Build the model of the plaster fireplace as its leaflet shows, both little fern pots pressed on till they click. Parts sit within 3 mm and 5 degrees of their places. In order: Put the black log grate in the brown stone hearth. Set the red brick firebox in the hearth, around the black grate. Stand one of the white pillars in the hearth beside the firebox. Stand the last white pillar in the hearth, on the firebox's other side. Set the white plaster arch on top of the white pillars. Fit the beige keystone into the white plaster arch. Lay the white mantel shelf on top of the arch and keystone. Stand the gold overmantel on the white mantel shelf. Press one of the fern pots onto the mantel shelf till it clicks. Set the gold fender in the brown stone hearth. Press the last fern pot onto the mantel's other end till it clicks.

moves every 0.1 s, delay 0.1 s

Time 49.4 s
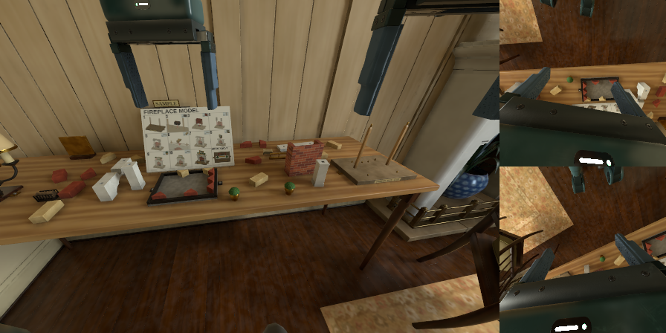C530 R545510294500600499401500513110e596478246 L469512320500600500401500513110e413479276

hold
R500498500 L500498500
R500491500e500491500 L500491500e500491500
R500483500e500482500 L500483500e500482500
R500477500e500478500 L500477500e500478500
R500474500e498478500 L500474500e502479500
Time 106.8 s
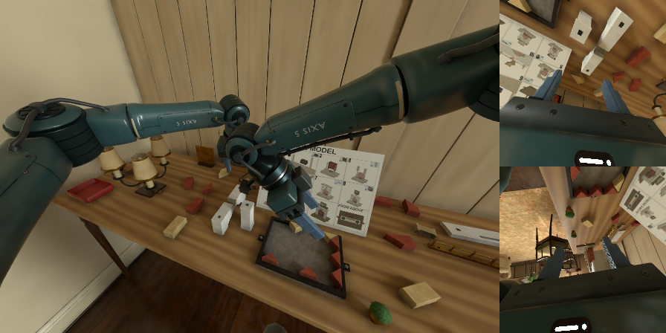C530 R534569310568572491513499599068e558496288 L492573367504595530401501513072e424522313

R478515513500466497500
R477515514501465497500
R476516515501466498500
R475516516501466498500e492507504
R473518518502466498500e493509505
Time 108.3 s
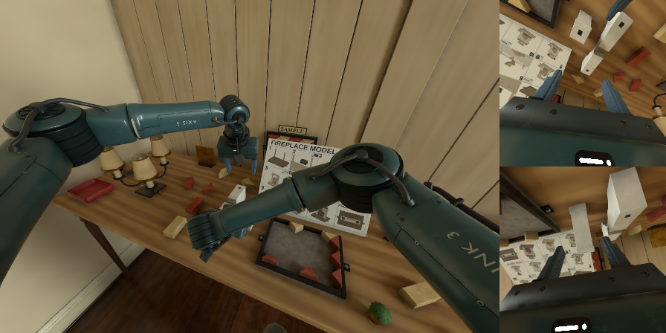C530 R492605344529564571407501537068e542536301 L492573367504595530401501512072e424522313

hold
hold
hold
R502503504
R505508508
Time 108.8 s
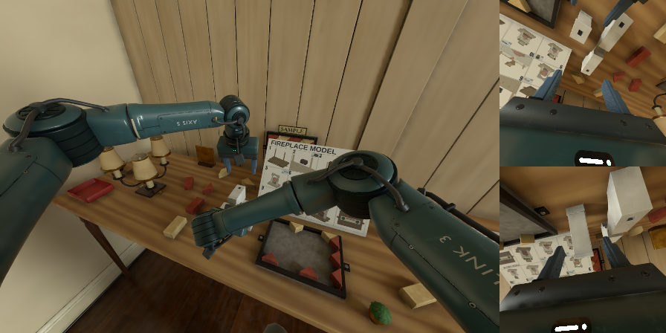C530 R492608348528564571407500537068e542537302 L492573367504595530401501513072e424522313

R508513512
R511517515499499500500
R510518518
R509517519
R506513515
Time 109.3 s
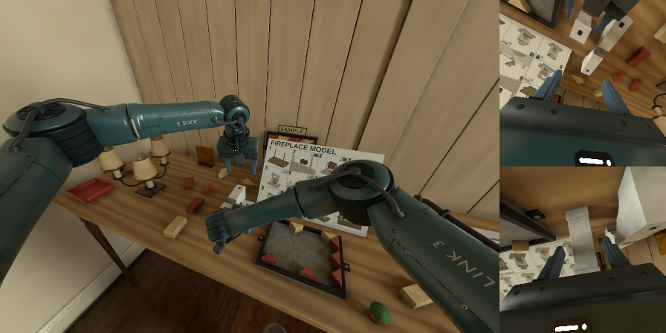C530 R497617356528565571407500536068e544542302 L492573367504595530401501513072e424522313

R504509510e504512500
R502505505
hold
hold
hold
hold
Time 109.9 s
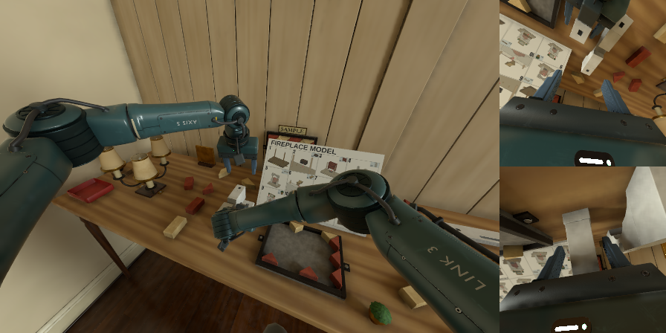C530 R499620360528565571407500536068e545546302 L492573367504595530401501513072e424522313

R500500500500500500460
R500500500500500500460
R500500500500500500460
R500500500500500500460
R500500500500500500460
R500500500500500500460
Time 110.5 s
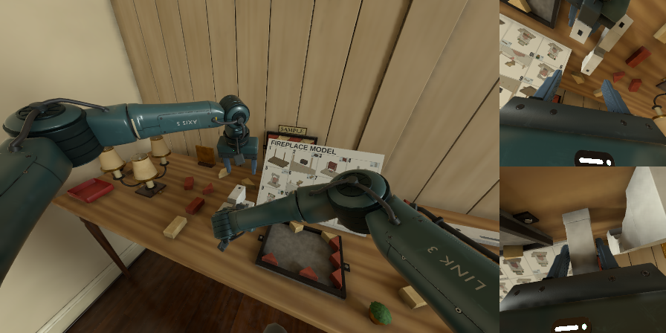C530 R499620360528565571407500536041e545546302 L492573367504595530401501513072e424522313

hold
hold
R500499500
R500491500
R500481499 L500501500
R503467497 L498504499
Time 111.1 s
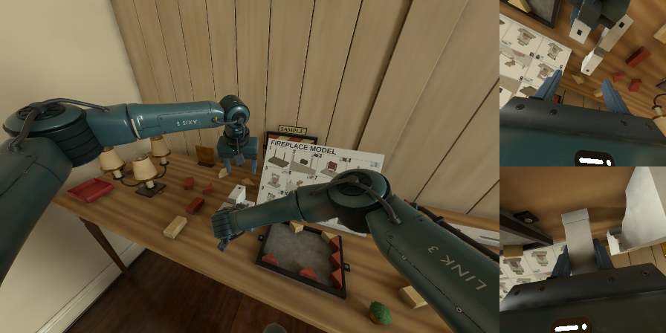C530 R498619360528565571407500536037e545545302 L492573367504595530401501513072e424522313

R508457493 L494511499499501500500
R519456484500496500500 L485522500495504501500
R530462474500491500500 L477534501491508502500
R538472466501486500500 L473541501487511503500
R541481462500483500500 L474545501485513504500
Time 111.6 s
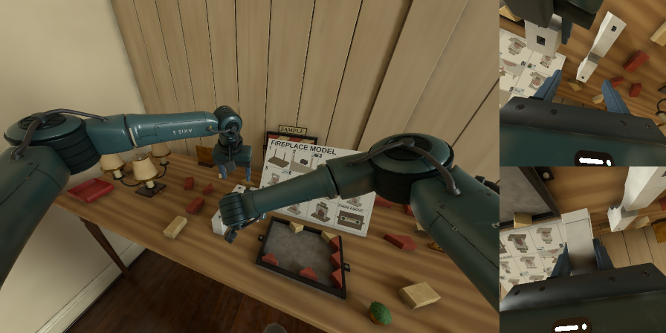C530 R506599353522565573404500529037e559529302 L485583367504597523402500519072e421527313

R543488461500482499500 L480547500486512504500
R544491460500482499500 L487547499489510504500
R542492461500484500500 L494536499494506503500
R537490465500488500500 L498523500
R525491475500493500500 L500512500
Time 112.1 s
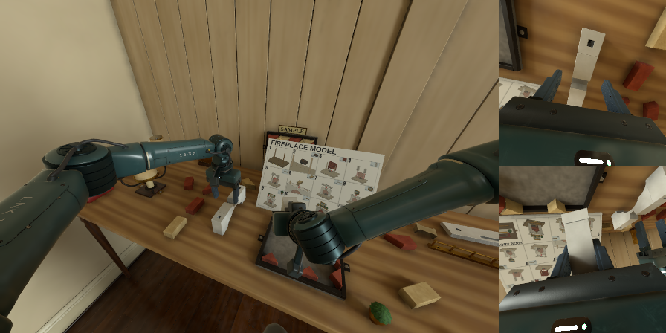C530 R528591331498564577400500498037e593517289 L476606367500600500407500537072e423540315

R512494487
R504497496
hold
hold
hold
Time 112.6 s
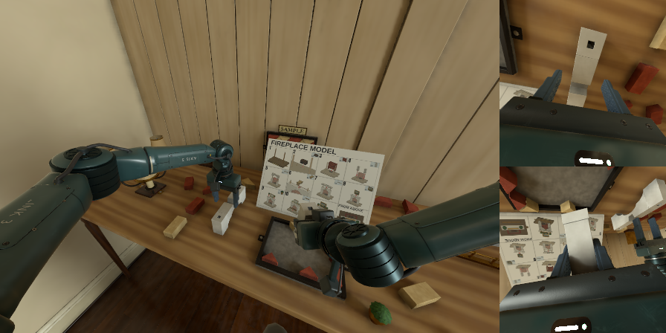C530 R535588324493564576400500491037e604515280 L476609367500600500407500537072e424541316

L500506501
L501514502
L501524502
L501528502500500499500
L501525502
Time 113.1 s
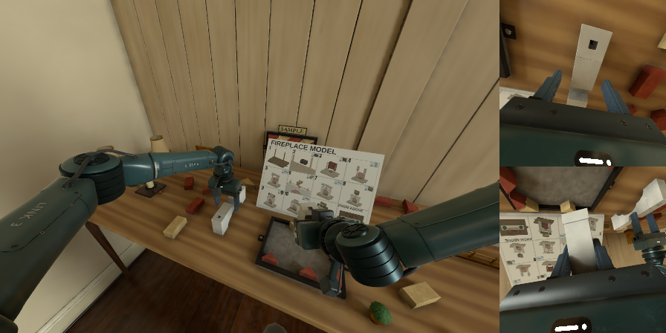C530 R535588324493564576400499492037e604515280 L476617368500600500407500537072e425544316

L501518501
L500509500
hold
L500500500
hold
L500500500500500500460
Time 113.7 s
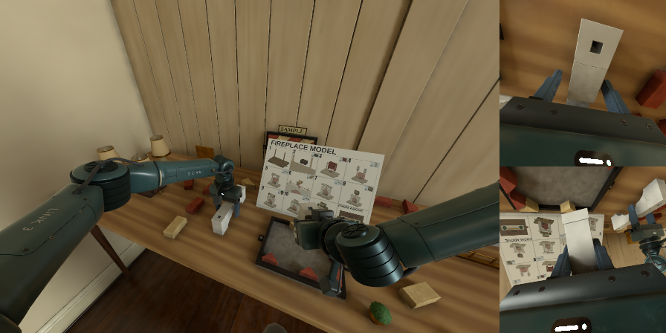C530 R535588324493564576400499492037e604515281 L477623368501600500407500537072e427549316

L500500499500500500460
L500500499500500500460
L500500500500500500460
L500500500500500500460
L500500500500500500460
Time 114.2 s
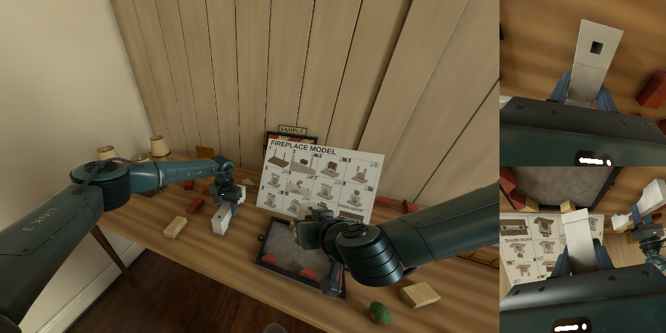C530 R535588324493564576400499492037e604515281 L477623368500600500407500537040e426549316

L500500500500500500490
L500500500500500500490
L500498500500500500490
L500491500
L500481500500499499500
L501470501500492499500
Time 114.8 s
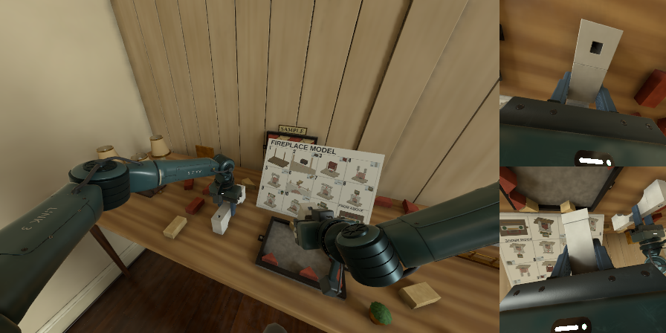C530 R535588324493564576400499492037e604515280 L476622368500600500407500537040e426548316

L500464500500484500500
L500463499501476500500e495478499
L500464499501469500500e497478500
L499467498500466500500
L499470498500465500500
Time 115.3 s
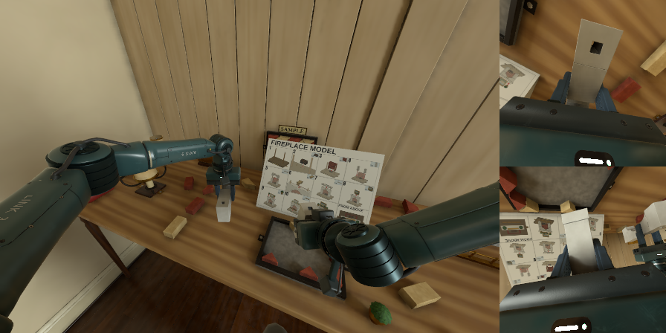C530 R535588324493564576400499492037e604515280 L476603368500600500400500496040e424538316

L499472498501465500500
L500473497501466500500
L499473496500465500500
L498474497500465500500
L498474497500465501500
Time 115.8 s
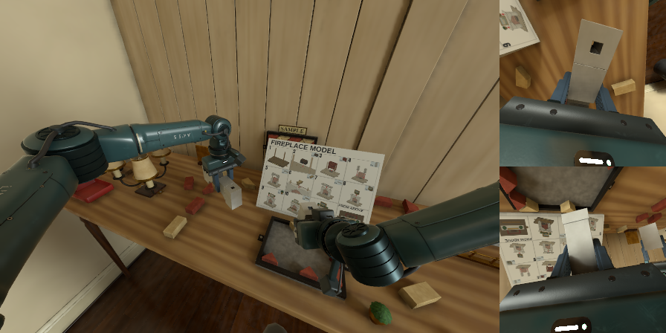C530 R535588324493564576400499492037e604515280 L476589366500600500424500434040e422531314

L498473497500465501500
L498473497500465500500e499482496
L498472497500465500500
L497471499500465501500
L496469500500466501500
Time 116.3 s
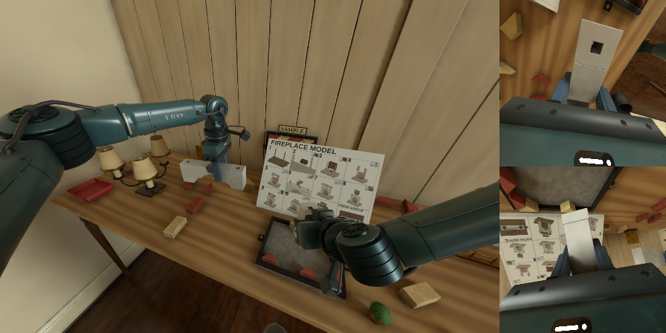C530 R535588324493564576400499492037e604515280 L475575365500600500482500402040e421523313

L495468502500468501500
L494469504501473501500
L495476506501482500500
L496484507500490500500
L498491505
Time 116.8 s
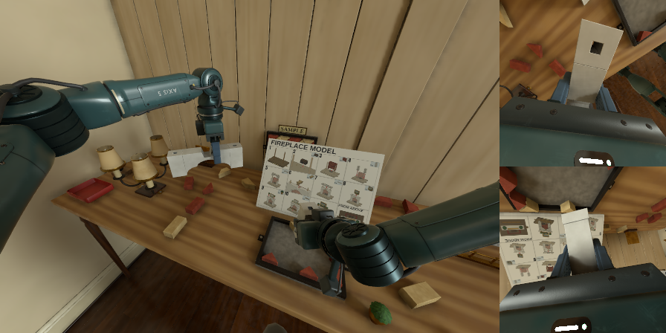C530 R535588324493564576400499492037e604515280 L472561366500600500528500404040e422516311

L500496502500499501500
hold
hold
hold
B500498499
B500496498
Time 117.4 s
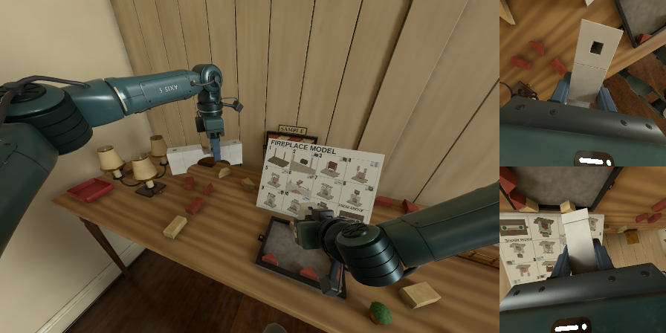C530 R535588324493564576400500492037e604515280 L472559368500600500532500405040e424515311

B501494496
L500498499 B501492495
B501490494
B501488493
B501485492
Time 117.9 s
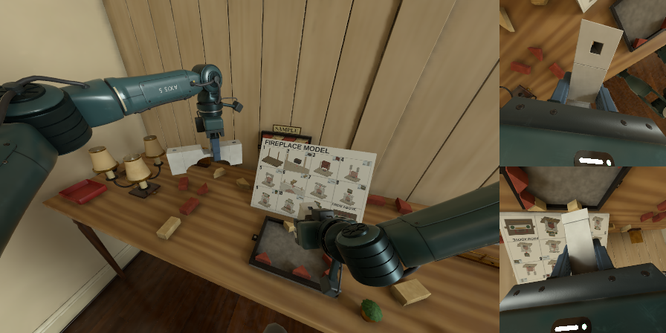C530 R535588324493564576400500492037e603515281 L472560368500600500532500405040e423515311

B501484491
B501482490
B502480489
B502478487
B502477486
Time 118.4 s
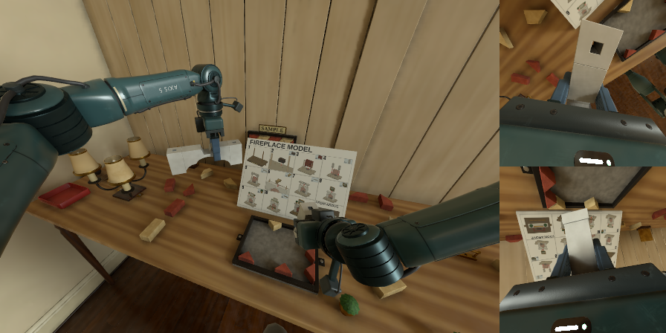C530 R535588324493564576400500492037e602515281 L472559368500600500532500405040e422515311

B502475485
B502473485
B502472484
B502470483
B502469482
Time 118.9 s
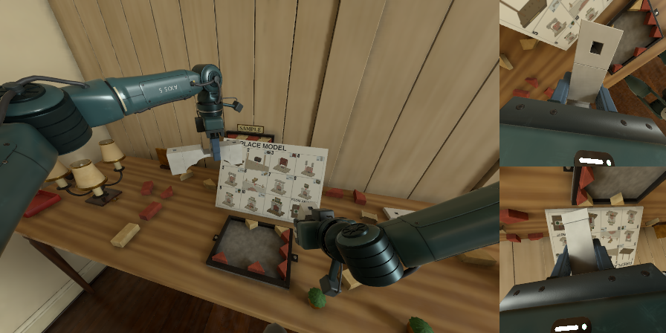C530 R535588324493564576400499492037e602515281 L472559368500600500532500405040e422515310

B502468482
B502467481
B503465480
B503464479
B503463478
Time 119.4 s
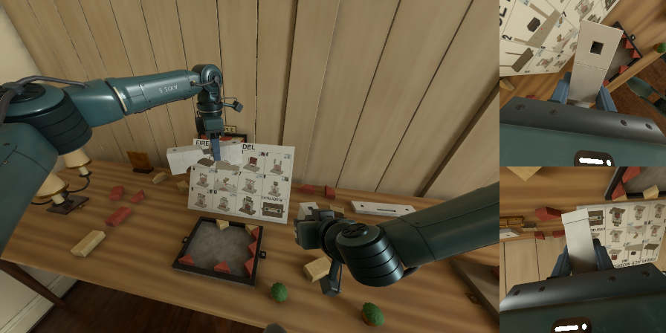C530 R535588324493564576400500492037e601515281 L472559368500600500532500405040e421515310

B502462478
B502461478
B503461478
B503461477
B503461477
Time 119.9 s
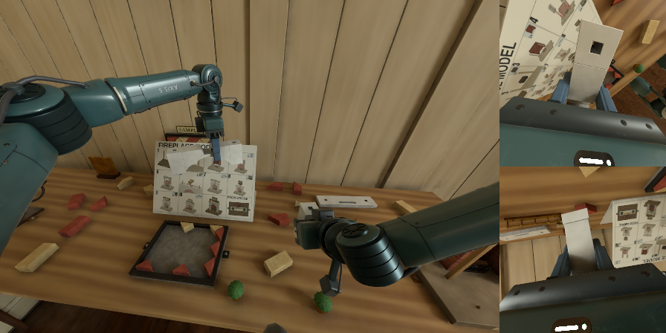C530 R535588324493564576400499491037e601515281 L472559368500600500532500405040e421515310

L500498499 B503460477
B503460477
B502459477
B502460477
B503460477
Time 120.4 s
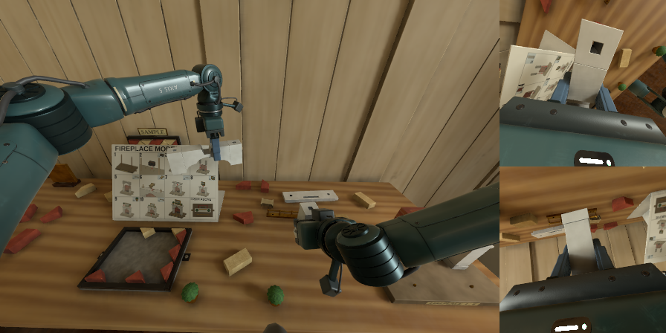C530 R535588324493564576400499491037e601515281 L472560368500600500532500405040e421515310

B503460477
B503460477
B503461477
R500499499 B503461477
B502462478
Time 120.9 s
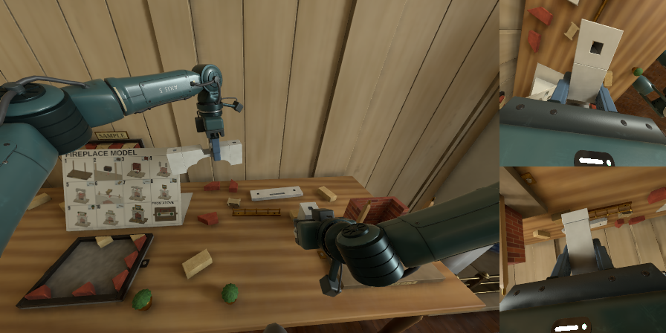C530 R535588324493564576400499491037e601515281 L472559368500600500532500405040e421515310

B502463479
B502464479
B503464479
B503465480
B503466481
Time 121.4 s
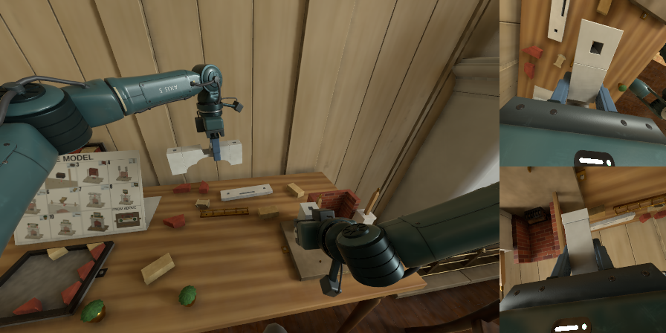C530 R535588324493564576400499492037e601515281 L472560368500600500532500405040e421515310

B502468481
B502469482
B502470483
B502471484
B502473484
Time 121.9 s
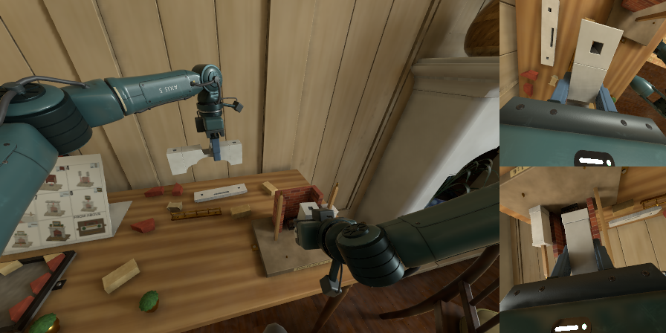C530 R535588324493564576400499492037e602515281 L472560368500600500532500405040e422515310

B502475485
B502477487
B502479488
B502480489
B501482489
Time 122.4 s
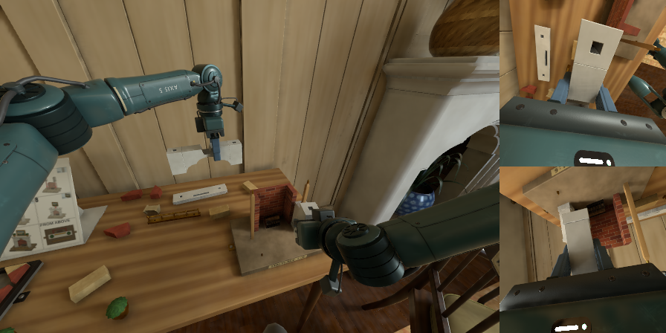C530 R535588324493564576400499491037e602515281 L472559368500600500532500405040e422515311

B501484490
B501486492
B501488493
B501490494
B501492496
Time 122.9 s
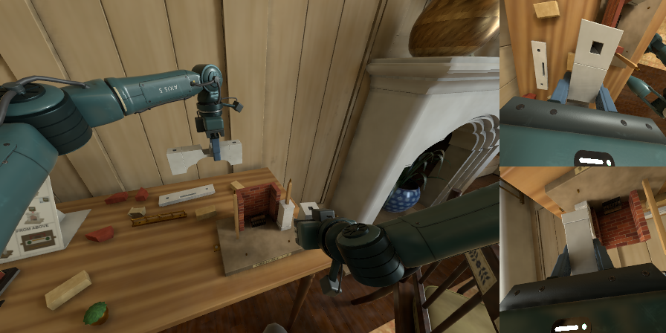C530 R535588324493564576400499492037e603515280 L472560368500600500532500405040e423515311

B501494497
B500496498
hold
hold
hold
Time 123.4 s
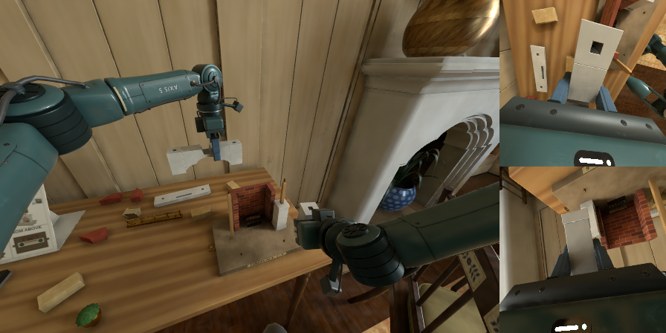C530 R535588324493564576400499492037e604515280 L472559368500600500532500405040e424515311

hold
hold
R493494501
R484487504500499500500
R472476508500497500500
R461466511500495500500
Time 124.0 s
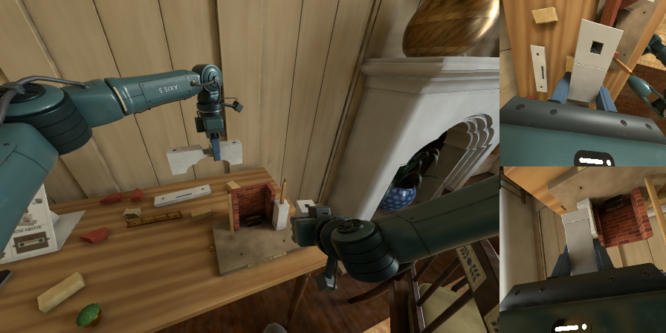C530 R532586325493564576400500491037e601513282 L472559368500600500532500405040e424515311

R454460513500493500500
R452459514500492500500e469474502
R451459515500492500500
R450459515500492500500
R450462515500493501500
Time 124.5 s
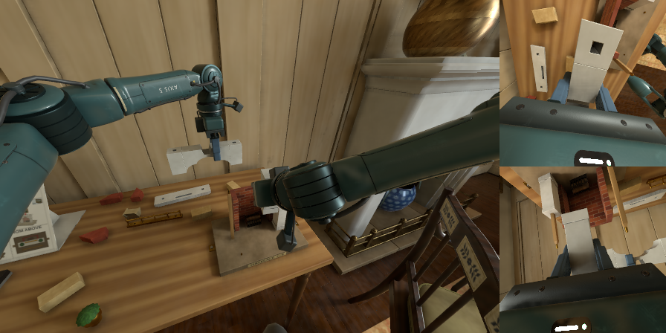C530 R508565333484565575402500479037e585500284 L472559368500600500532500405040e424515311

R452467516500494501500
R459480514500495500500
R470496510500497500500
R483509506
R493514503501499500500
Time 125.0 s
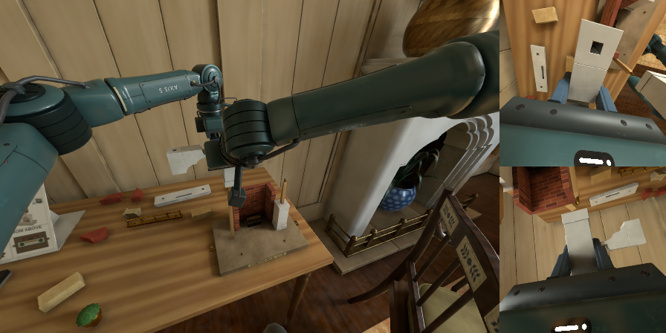C530 R486552340477565572405500470037e569497288 L472560368500600500532500405040e424515311

R499509501
R500503499
hold
hold
hold
R501501500
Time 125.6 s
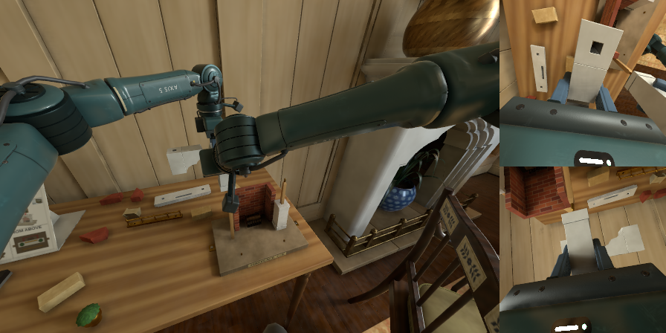C530 R483557342476565572405500469037e566499289 L472560368500600500532500405040e424515311

R502503500
R503505500
R503505500
R502505500e500499500
R501505499
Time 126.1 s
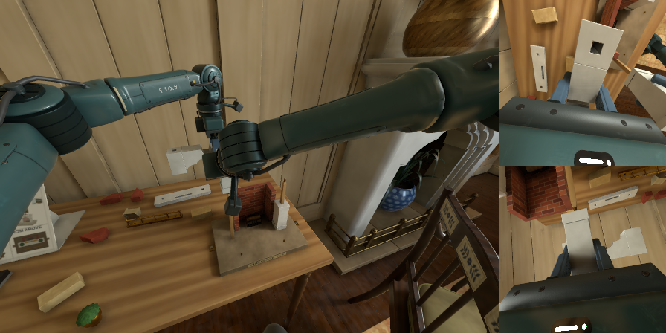C530 R484559342476565572405500469037e567500290 L472560368500600500532500405040e424515311

R500505499
R500505499
R500505500
R500505499
R500505499499500500500
